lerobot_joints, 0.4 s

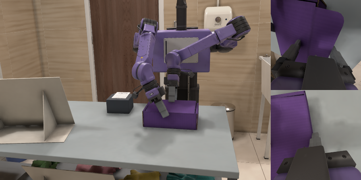R joints 119 -18 -8 65 -142 62 55, 640 -48 71, 11 46 -88, 99 -5 10, 0. L joints 113 12 63 108 -76 -75 26, 462 -26 77, 36 -2 -93, -93 4 -36, 94. Torso joints 726. Base. Camera 1769 61 493, -94 -20 -26, -19 98 -4
{"right_j1.pos": 119.3, "right_j2.pos": -18.5, "right_j3.pos": -8.0, "right_j4.pos": 65.1, "right_j5.pos": -142.3, "right_j6.pos": 62.4, "right_j7.pos": 54.6, "right_grip.pos": 0, "left_j1.pos": 113.0, "left_j2.pos": 11.6, "left_j3.pos": 63.3, "left_j4.pos": 107.8, "left_j5.pos": -75.9, "left_j6.pos": -74.9, "left_j7.pos": 25.9, "left_grip.pos": 100, "t1.pos": 726.4, "forward.pos": 0.0, "left.pos": 0.0, "turn_left.pos": 0.0}

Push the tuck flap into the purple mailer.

{"right_j1.pos": 119.3, "right_j2.pos": -18.5, "right_j3.pos": -8.1, "right_j4.pos": 65.0, "right_j5.pos": -142.4, "right_j6.pos": 62.6, "right_j7.pos": 54.7, "right_grip.pos": 0, "left_j1.pos": 115.7, "left_j2.pos": 10.3, "left_j3.pos": 60.9, "left_j4.pos": 110.0, "left_j5.pos": -87.0, "left_j6.pos": -74.2, "left_j7.pos": 34.0, "left_grip.pos": 100, "t1.pos": 725.7, "forward.pos": 0.0, "left.pos": 0.0, "turn_left.pos": 0.0}
